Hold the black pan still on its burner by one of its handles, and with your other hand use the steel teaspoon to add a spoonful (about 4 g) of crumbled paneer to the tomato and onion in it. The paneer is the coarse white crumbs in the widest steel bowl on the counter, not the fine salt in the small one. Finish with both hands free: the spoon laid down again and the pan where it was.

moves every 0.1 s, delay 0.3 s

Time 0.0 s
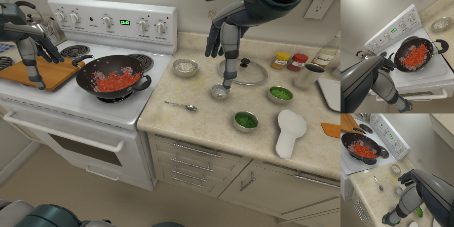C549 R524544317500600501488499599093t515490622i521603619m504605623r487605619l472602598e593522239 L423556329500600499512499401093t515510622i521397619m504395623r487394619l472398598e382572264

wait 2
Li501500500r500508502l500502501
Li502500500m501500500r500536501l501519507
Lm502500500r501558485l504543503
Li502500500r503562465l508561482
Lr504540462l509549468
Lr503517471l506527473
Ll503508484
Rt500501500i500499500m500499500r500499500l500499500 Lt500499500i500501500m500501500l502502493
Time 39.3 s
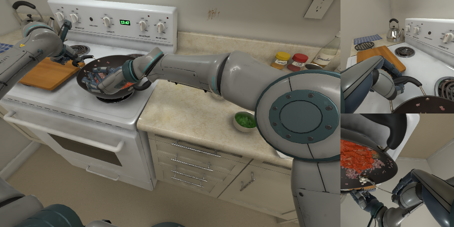C549 R437572350416488552456571445000t515540622i521551619m504558623r487573620l473576607e540535274 L398587399529582550587500451020t515470622i524436623m506434623r492471565l483469557e388566277

R502492510484502506500e498510506 Lt505474489m499516493
R503493510486502506500e498511506
R503494510487502505500e499512506
R502494509488502505500e499511506
R502495508490501505500e499510505
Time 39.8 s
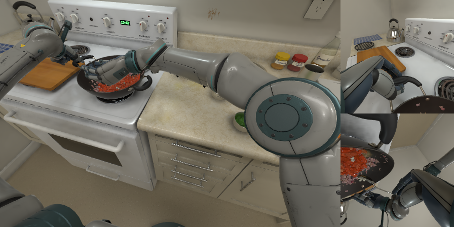C549 R438568356419497559447547430000t515540622i521551619m504558623r487573620l473576607e539540277 L398588399529582550587500451020t515470622i524436623m506434623r492471565l483469557e388566277

R502496507492501504500e499510505
R502498505494501503500
hold
hold
hold
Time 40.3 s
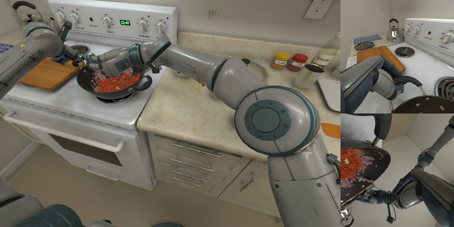C549 R439566360421502561442528423000t515540622i521551619m504558623r487573620l473576607e538545280 L398588399529582550587500451020t515470622i524436623m506434623r492471565l483469557e388566277

hold
hold
hold
hold
hold
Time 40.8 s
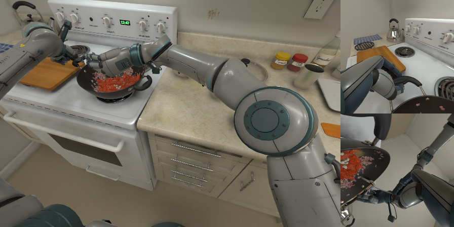C549 R439566360421502561442527423000t515540622i521551619m504558623r487573620l473576607e538546280 L398588399529582550587500451020t515470622i524436623m506434623r492471565l483469557e388566277

hold
R501493500501501499500
R502487500502502498500
R506482502503504498500
R510479505503506498500
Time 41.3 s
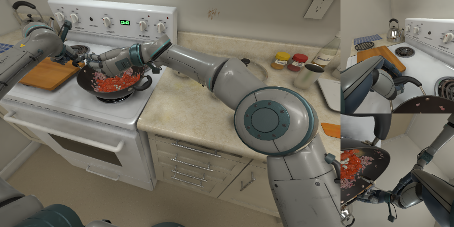C549 R439565360421503561442527423000t515540622i521551619m504558623r487573620l473576607e538546280 L398588399529582550587500451020t515470622i524436623m506434623r492471565l483469557e388566277

R518479511503509497500
R524482516503511497500
R532485522503514498500
R535492525503515498500e515490495
R537496528502516498500e515494497
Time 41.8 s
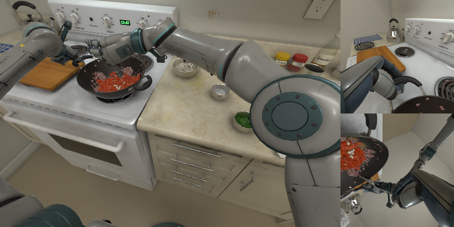C549 R446555364429502570434534433000t515540622i521551619m504558623r487573620l473576607e540538276 L398588399529582550587500451020t515470622i524436623m506434623r492471565l483469557e388566277

R536500528501516499500
R536504528501515499500
R536507528501515500500
R537510528500516500500
R536513527500516500500
